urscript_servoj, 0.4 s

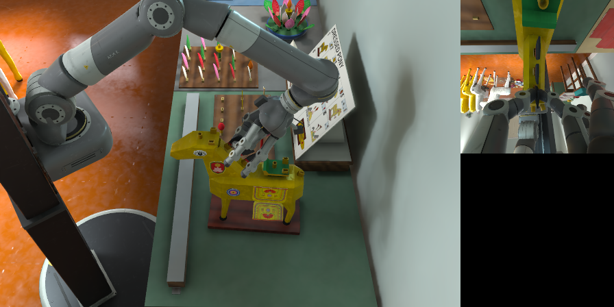R joints 22 51 -26 70 -43 135 29, 430 -315 362, -62 34 -71, -57 -82 10, 0, tips 0 -12 175, 30 95 176, 0 7 177, -30 95 176. Torso joints 824. Base. Camera -23 -949 1266, 35 52 -78, 82 -57 -1
servoj([0.3878, 0.8850, -0.4557, 1.2288, -0.7493, 2.3507, 0.5004])
rq_move(255)
set_thumb([0.000, -0.012, 0.175])
set_index([0.030, 0.095, 0.176])
set_middle([0.000, 0.007, 0.177])
set_ring([-0.030, 0.095, 0.176])
set_torso([0.824])
set_base([0.000, 0.000, 0.0000])

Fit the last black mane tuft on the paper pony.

servoj([0.3869, 0.8835, -0.4562, 1.2317, -0.7454, 2.3465, 0.5038])
rq_move(250)
set_thumb([0.000, -0.017, 0.175])
set_index([0.030, 0.094, 0.176])
set_middle([0.000, 0.011, 0.178])
set_ring([-0.030, 0.094, 0.176])
set_base([0.000, 0.000, -0.0001])
